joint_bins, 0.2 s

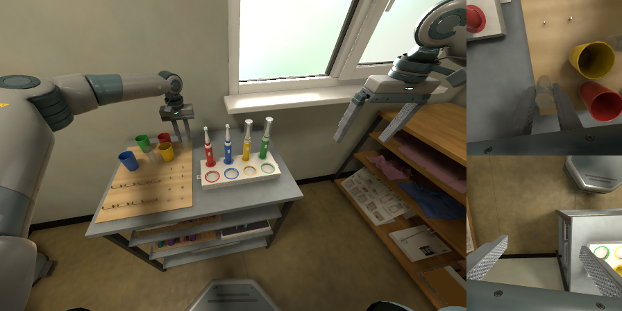R joints 110 65 -85 112 -73 108 -129, 498 -388 1039, 0 0 -100, 0 100 0, 128. L joints 100 29 -107 74 -78 81 -127, 724 220 859, 0 1 -100, -18 98 1, 31. Torso joints 594. Base. Camera 138 -2 1323, 71 -1 -70, -2 -100 0

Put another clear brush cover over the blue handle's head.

128 128 128 128 128 128 128 255 130 128 129 128 129 130 128 49 128 128 128 128
